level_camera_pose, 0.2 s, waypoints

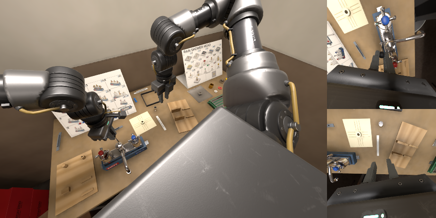R 2 410 386, 0 100 0, 72 0 70, 29. L -227 458 205, 2 100 0, -1 0 -100, 13. Base. Camera 642, 0 79 61, 100 0 0
R500603346500600500572500570029 L443614301502600500499500400013 B500500500

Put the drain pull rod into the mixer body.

L443616301502600500499500400006
